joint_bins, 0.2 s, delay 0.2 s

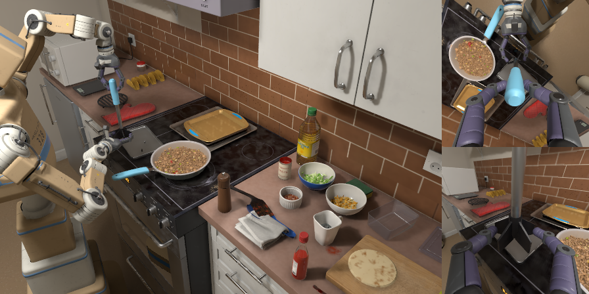R joints 37 16 -80 107 11 -32 127, 397 115 1068, 57 80 -20, 81 -58 0, 63, tips 0 -40 146, 0 39 147. L joints 146 -4 -131 71 -72 66 119, 403 123 1291, 0 0 -100, -81 59 0, 24, tips 0 20 145, 0 -20 146. Torso joints 611. Base. Camera 241 -1374 1946, 32 77 -56, 91 -41 -3

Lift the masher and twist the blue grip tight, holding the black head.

128 128 128 128 128 128 128 104 128 129 128 128 127 128 128 128 128 128 128 128 128 15 128 120 122 128 138 118 128 128 128 128
